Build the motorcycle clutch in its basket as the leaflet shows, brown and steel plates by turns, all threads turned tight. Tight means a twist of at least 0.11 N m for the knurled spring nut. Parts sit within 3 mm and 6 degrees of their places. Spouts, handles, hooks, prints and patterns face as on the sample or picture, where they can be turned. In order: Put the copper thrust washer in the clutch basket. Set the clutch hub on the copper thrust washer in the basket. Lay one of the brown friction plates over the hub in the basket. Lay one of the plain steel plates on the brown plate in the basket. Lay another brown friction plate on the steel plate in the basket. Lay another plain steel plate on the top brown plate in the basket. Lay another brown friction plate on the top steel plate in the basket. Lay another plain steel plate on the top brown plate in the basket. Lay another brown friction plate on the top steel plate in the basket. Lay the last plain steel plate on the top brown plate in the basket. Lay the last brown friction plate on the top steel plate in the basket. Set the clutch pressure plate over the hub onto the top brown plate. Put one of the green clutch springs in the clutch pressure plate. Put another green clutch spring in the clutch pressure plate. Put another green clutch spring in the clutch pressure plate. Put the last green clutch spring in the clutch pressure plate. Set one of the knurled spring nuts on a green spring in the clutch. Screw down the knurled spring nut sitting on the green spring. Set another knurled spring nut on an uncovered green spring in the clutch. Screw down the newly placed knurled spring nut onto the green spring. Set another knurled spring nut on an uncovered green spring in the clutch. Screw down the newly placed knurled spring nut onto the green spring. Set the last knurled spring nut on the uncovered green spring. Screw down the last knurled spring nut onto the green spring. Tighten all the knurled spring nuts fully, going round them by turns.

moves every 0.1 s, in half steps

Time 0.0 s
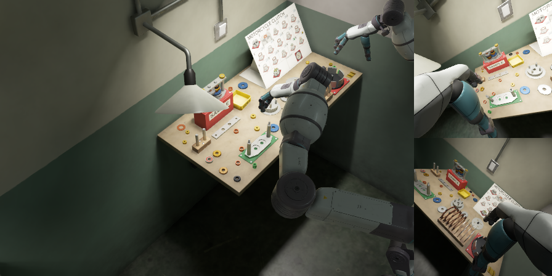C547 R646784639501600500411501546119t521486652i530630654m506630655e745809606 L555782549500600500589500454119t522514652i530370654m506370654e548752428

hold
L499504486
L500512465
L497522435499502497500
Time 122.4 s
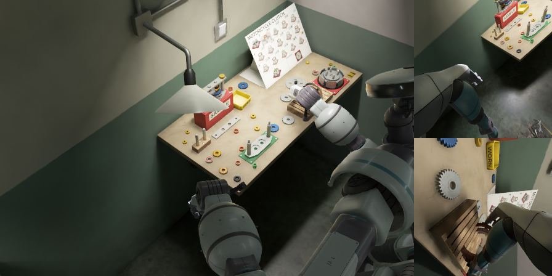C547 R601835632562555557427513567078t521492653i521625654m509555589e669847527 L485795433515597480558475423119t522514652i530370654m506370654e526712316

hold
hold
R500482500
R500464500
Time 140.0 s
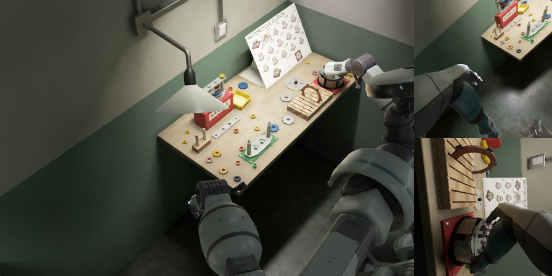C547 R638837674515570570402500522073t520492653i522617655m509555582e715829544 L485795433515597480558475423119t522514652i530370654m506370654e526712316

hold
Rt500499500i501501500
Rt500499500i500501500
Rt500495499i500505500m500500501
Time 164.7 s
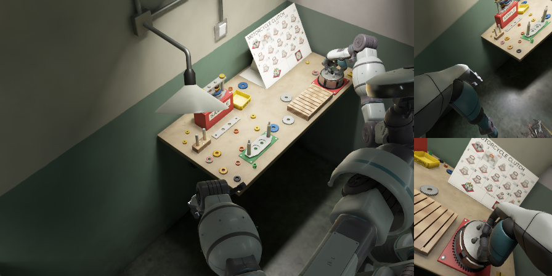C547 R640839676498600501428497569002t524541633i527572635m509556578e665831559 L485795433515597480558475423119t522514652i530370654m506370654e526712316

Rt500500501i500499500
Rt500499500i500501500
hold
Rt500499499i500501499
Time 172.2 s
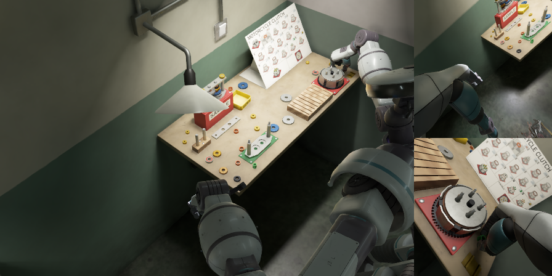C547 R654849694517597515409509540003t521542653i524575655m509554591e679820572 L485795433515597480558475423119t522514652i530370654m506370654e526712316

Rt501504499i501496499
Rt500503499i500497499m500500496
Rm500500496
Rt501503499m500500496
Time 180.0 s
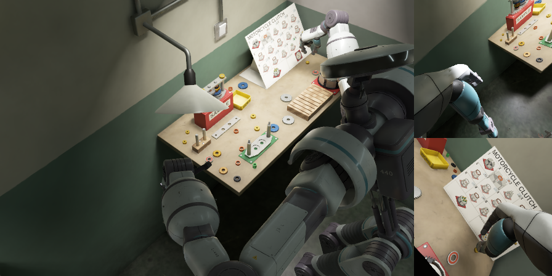C547 R613823703511598518408503538009t521537653i524579655m509555593e646822592 L460795454515597480558475423119t522514652i530370654m506370654e501713337

hold
R496500499
R481496486500498500500t500496500i499504500
R463490471500494500500
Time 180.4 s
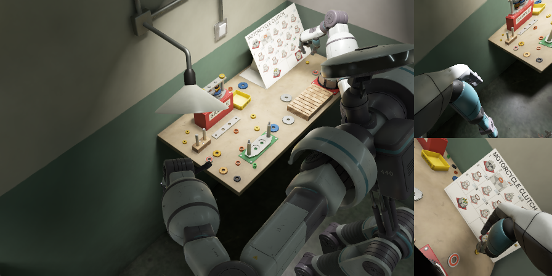C547 R610822701510598518407503537012t521536653i523581655m509555593e646822591 L460795454515597480558475423119t522514652i530370654m506370654e501712337

R439484451500488500500t500497500i499503500
R420480438500484500500e466516482
R405484431500482500500e456518479
R398488434499480502500e456514479
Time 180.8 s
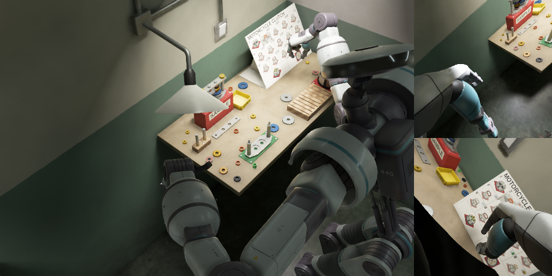C547 R592819688508598520403503526014t521534653i523582655m509555593e639826587 L460795454515597480558475423119t522514652i530370654m506370654e501713337

R396494435499476504500e455512481
R398496435499474504500e455510481
R397498437499474504500e455510483
R395496439498474506500e452506484
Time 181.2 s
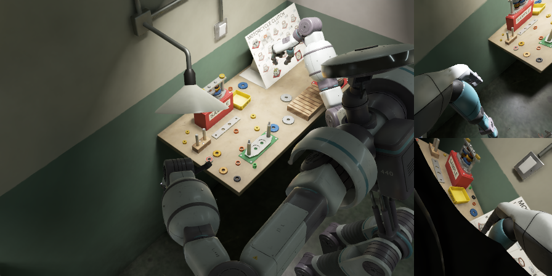C547 R570817674502598521400500507014t521534653i523582655m509555593e630828583 L460795454515597480558475423119t522514652i530370654m506370654e501713337

R393504445498474506500e450502486
R388508454499472504500e447498489
R386514463499472504500e445492495
R385518471499472504500e444486499
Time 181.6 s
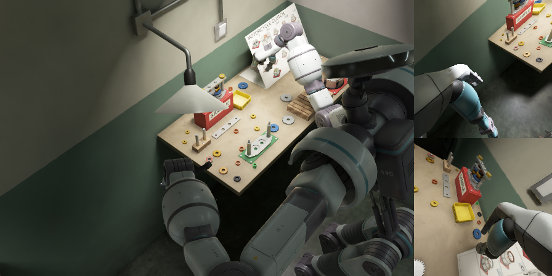C547 R545820664495598520401498487014t521534653i523582655m509555593e619828581 L460795454515597480558475423119t522514652i530370654m506370654e501713337

R383520481499474504500
R383526487499474504500
R386530492499474504500
R391530496501476504500e468466526
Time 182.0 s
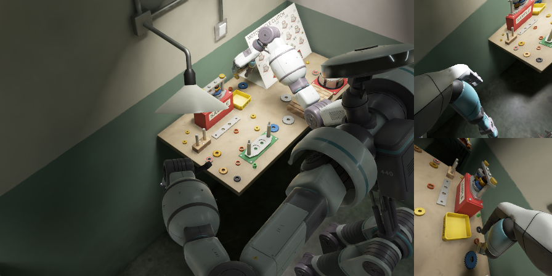C547 R520825661490598518405496468014t521534653i523582655m509555593e606822583 L460795454515597480558475423119t522514652i530370654m506370654e501713337

R400532494501478504500e473468523
R411534491498480506500
R417532485498480508500e462474508
R424530481498482508500e477474514
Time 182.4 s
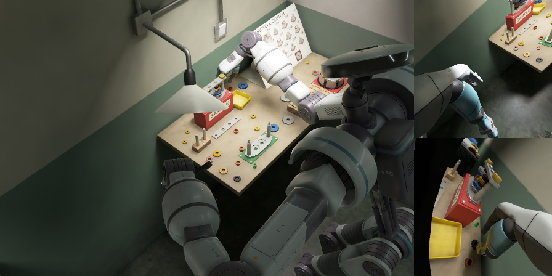C547 R500832659484598514412493453014t521534653i523582655m509555593e599815587 L460795454515597480558475423119t522514652i530370654m506370654e501713337

R434530477498484508500e481480509
R441530475496486507500e485484508
R443530473495486509500e487484509
R447528474496488507500
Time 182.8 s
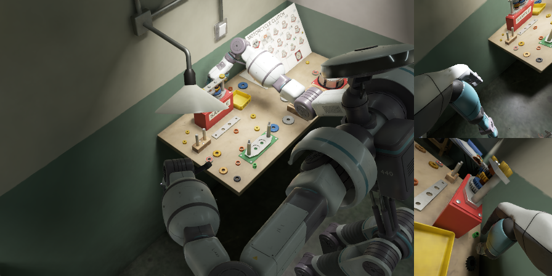C547 R487839653478597509418487444014t521534653i523582655m509555593e595810590 L460795454515597480558475423119t522514652i530370654m506370654e501713337

R454524479498490508500
R464520481498492506500
R482510491499494504500
R495502496499498502500
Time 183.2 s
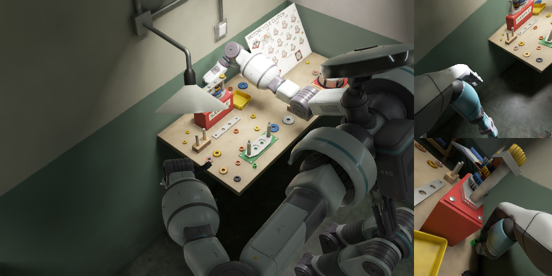C547 R480842649475597507422484440014t521534653i523582655m509555593e590808589 L460795454515597480558475423119t522514652i530370654m506370654e501713337

hold
hold
R500498500
hold
hold
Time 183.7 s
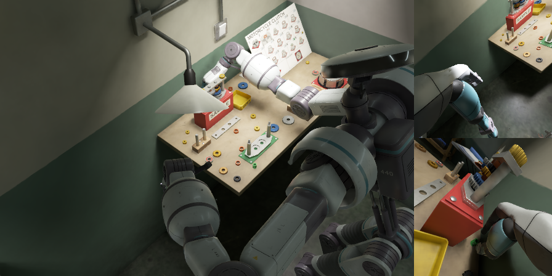C547 R480842649475596507421484440014t521534653i523582655m509555593e590808588 L460795454515597480558475423119t522514652i530370654m506370654e501712337

hold
hold
R500516500
R499532498
R499534496
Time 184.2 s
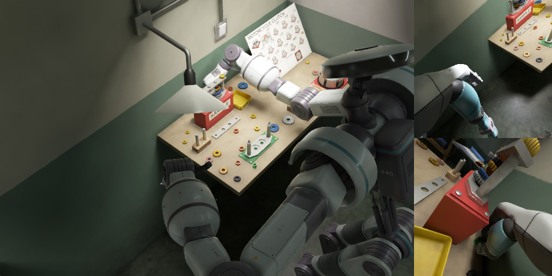C547 R480846649475597507421484440014t521534653i523582655m509555593e590809588 L460795454515597480558475423119t522514652i530370654m506370654e501712337

R498524499
R500514500
hold
hold
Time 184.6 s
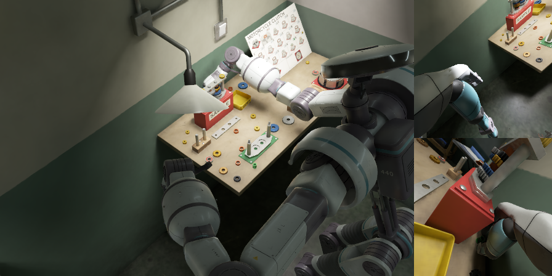C547 R480848649475596507421484440014t521534653i523582655m509555593e590809587 L460795454515597480558475423119t522514652i530370654m506370654e501712337

hold
Rt501502500i500498500
Rt501506500i501495500
hold
Rt501505500i501495500
Rt500504500i500495500
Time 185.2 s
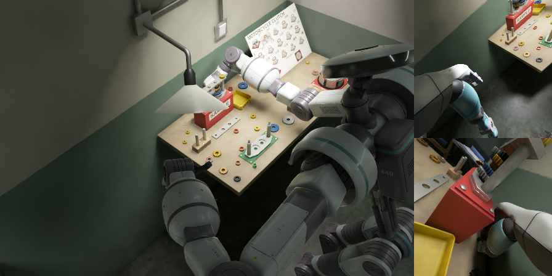C547 R480848649475597507421484440006t521539653i524577655m509555593e590809587 L460795454515597480558475423119t522514652i530370654m506370654e501713337

Rt500504500
Rt501500500i500499500
Rt501503499i501497499m500500499
Rt501507498i501493498m500499496
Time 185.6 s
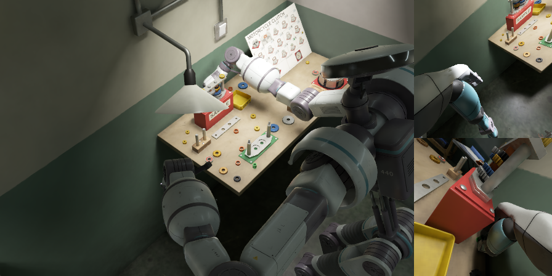C547 R480848649475596507421484440005t521540653i524576655m509555593e590809587 L460795454515597480558475423119t522514652i530370654m506370654e501712337

Rt501509497i501491497
Rm500500496
Rt502509498i502491498m500500496
Ri501492498m500500496
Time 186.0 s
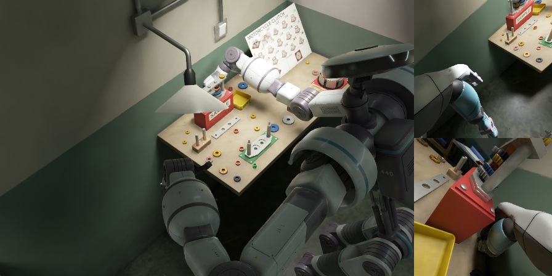C547 R480849649475597507421484440003t521541653i524574655m509554588e590809587 L460795454515597480558475423119t522514652i530370654m506370654e501712337

Rm500500496
Rm500500496
R500498500
R502482499m500500496
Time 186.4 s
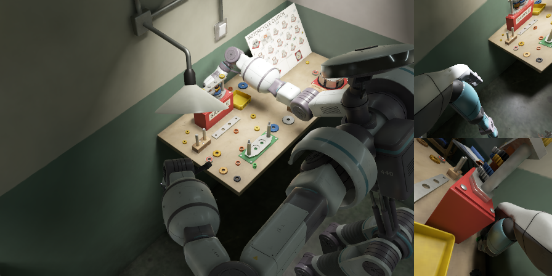C547 R480848649475597507421484440003t521541653i524574655m509554583e590809587 L460795454515597480558475423119t522514652i530370654m506370654e501712337

R508464500
R528454512501506498500e533498522
R547454524502512494500m500501498e552502529
R561458534504514493500
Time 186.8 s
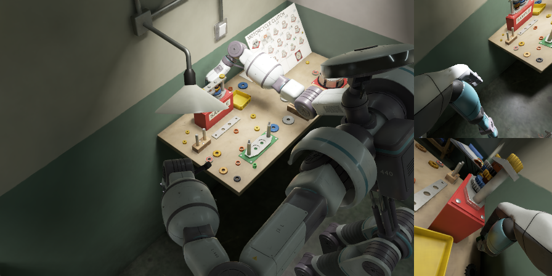C547 R486840651477597509419486444003t521541653i524574655m509555580e597810591 L460795454515597480558475423119t522514652i530370654m506370654e501712337

R567464536504516493500
R573462535504518493500
R579464529502518494500
R589464523501520496500
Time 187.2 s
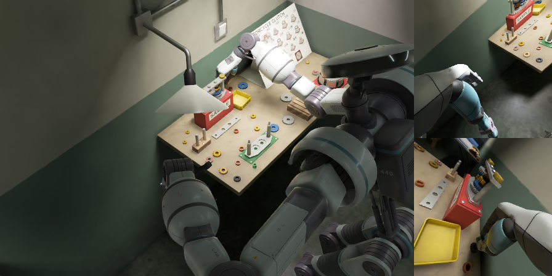C547 R502831659483598515411492454003t521541653i524574655m509555579e609813594 L460795454515597480558475423119t522514652i530370654m506370654e501712337

R596466519501522496500
R602466513501522498500
R608468508500522500500
R613472505499524502500e584532484
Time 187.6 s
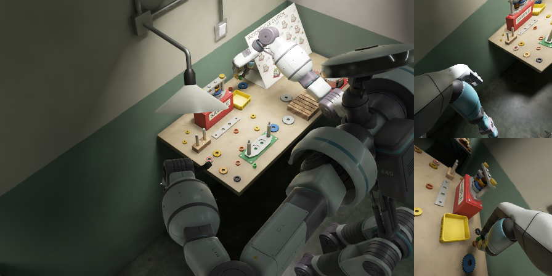C547 R524824662487597518405493470003t521541653i524574655m509555579e626819593 L460795454515597480558475423119t522514652i530370654m506370654e502712337

R617472504499524502500e581530479
R619478507498524501500
R621482514498524501500
R620488518499524504500
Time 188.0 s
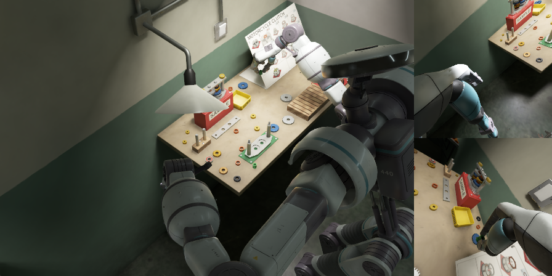C547 R550819663488597520401491488003t521541653i524574655m509555579e644824589 L460795454515597480558475423119t522514652i530370654m506370654e502712337

R621492522499522504500e574516475
R620496526499520504500e568514474
R618500532499520504500e565510475
R617504533499522504500e562508474
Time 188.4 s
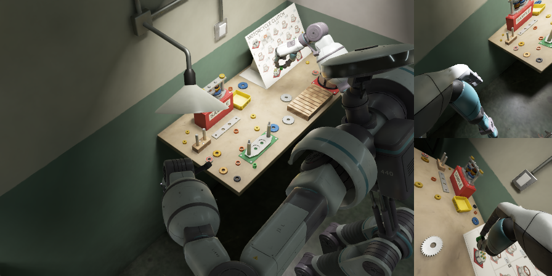C547 R576817669488597522401487504003t521541653i524574655m509555579e660827583 L460795454515597480558475423119t522514652i530370654m506370654e502712337

R617504533501520504500e557508475
R616506539501518502500e552502479
R610510546499516502500e545496488
R596512558499512502500e535488502
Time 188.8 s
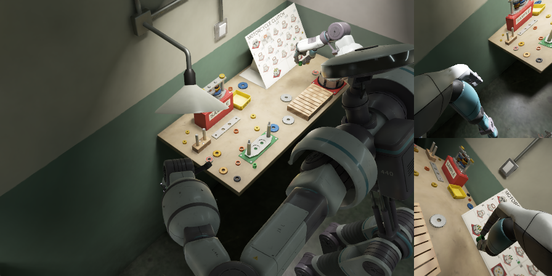C547 R600818678488596523403483517003t521541653i524574655m509555579e671828578 L460795454515597480558475423119t522514652i530370654m506370654e502712337

R582518563500506500500e527482514
R557514554e518482518
R535512537
R517506519
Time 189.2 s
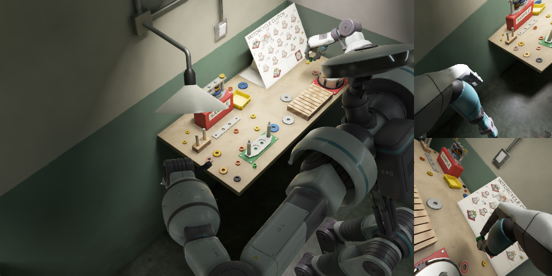C547 R614822689488596523403483520003t521541653i524574655m509555579e675825581 L460795454515597480558475423119t522514652i530370654m506370654e502713337

R505500505
hold
hold
B499500500
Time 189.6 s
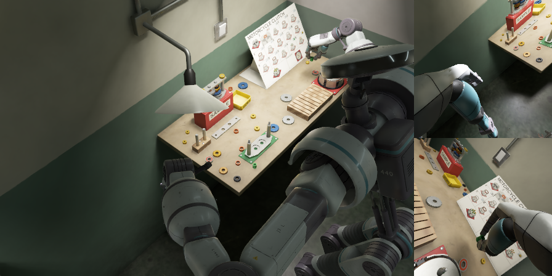C547 R615822689488596524403483520003t521541653i524574655m509555579e676824582 L460795454515597480558475423119t522514652i530370654m506370654e501713337

B491500500
B477499500
B461498500
B450497500
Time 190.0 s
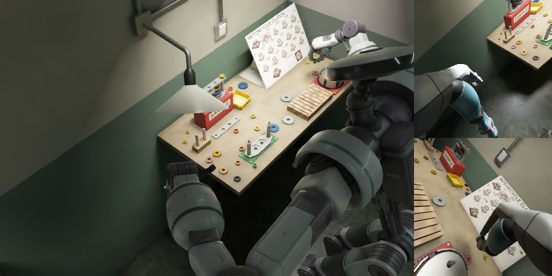C547 R620823685489597523403484520003t521541653i524574655m509555579e682824576 L466796449516597479558474423119t522514652i530370654m506370654e508713332

B446497500
B449498500
B458499500
B472499500
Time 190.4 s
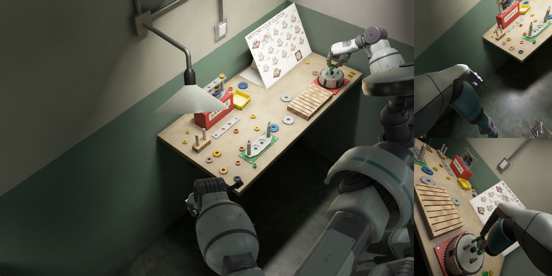C547 R639821669488596524404483520003t521541653i524574655m509555579e699824562 L485795433515597480559475423119t522514652i530370654m506370654e525712318

hold
hold
hold
hold
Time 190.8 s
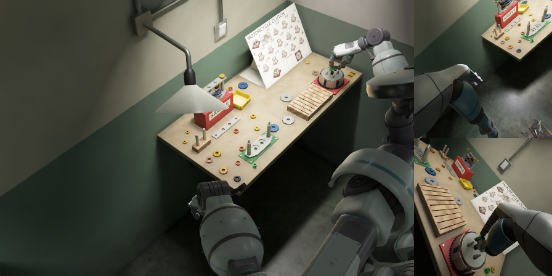C547 R640822668488596524403483520003t521541653i524574655m509555579e701825560 L485795433515597480558475423119t522514652i530370654m506370654e527712316

Rt500509497i501491497
hold
hold
hold
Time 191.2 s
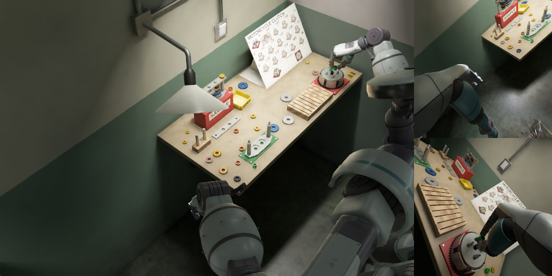C547 R640821668488596524403483520003t520541653i524574655m509555579e701824560 L486795432515597480558475423119t522514652i530370654m506370654e527713316

hold
hold
R501510496499500498500
R500520494497500495500
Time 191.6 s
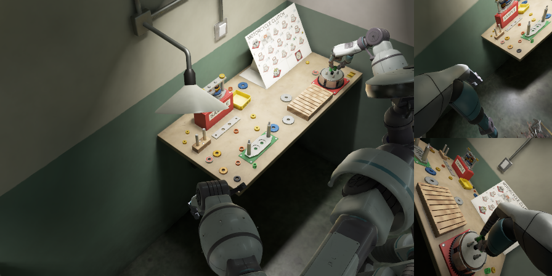C547 R640823668489597523403484520003t520541653i524574655m509555579e701824560 L486795432515597480558475423119t522514652i530370654m506370654e527713316

R499526496
R498524499501500498500
R498524499
R500524500
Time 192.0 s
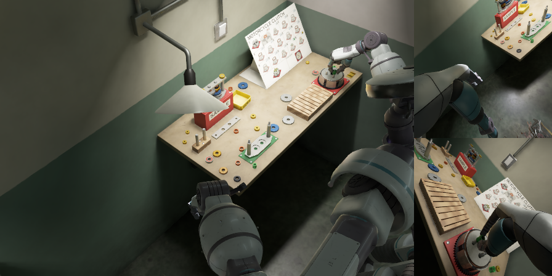C547 R640828667491597523403486520003t520541653i524574654m509555579e701826558 L486795432515597480558475423119t522514652i530370654m506370654e527713316

R502524501
R500522500
R500514500t502510498i501492498
R500506500
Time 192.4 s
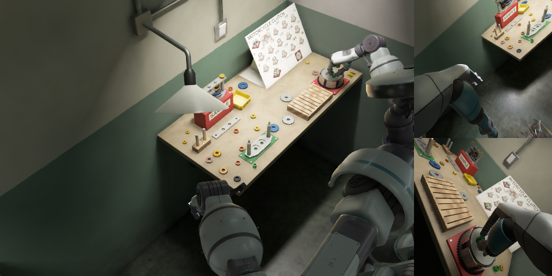C547 R640832667491597523403486520003t520541653i524574655m509555579e701827557 L486795432515597480558475423119t522514652i530370654m506370654e527713316

hold
hold
Rt502507498i501493498
Rt500502499i500498499
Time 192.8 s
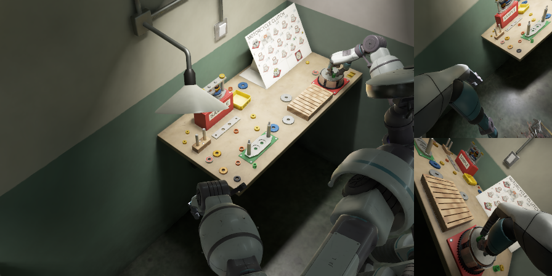C547 R640832667491597523403486520003t521542653i524574655m509555579e702827557 L486795432515597480558475423119t522514652i530370654m506370654e527713316

Rt500499500i500501500
hold
Rt500499500i500501500
Ri500501500
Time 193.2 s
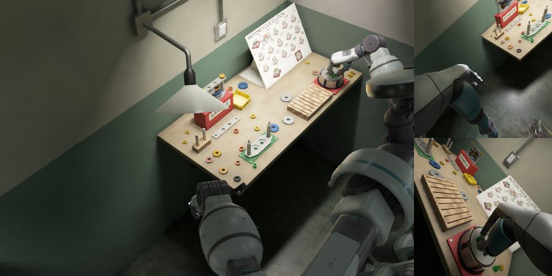C547 R640832667491597523403486520006t520540653i524576655m509555579e702827557 L486795432515597480558475423119t522514652i530370654m506370654e527713316

Rt500497500i500503500
hold
Rm500500502
Rm500499507
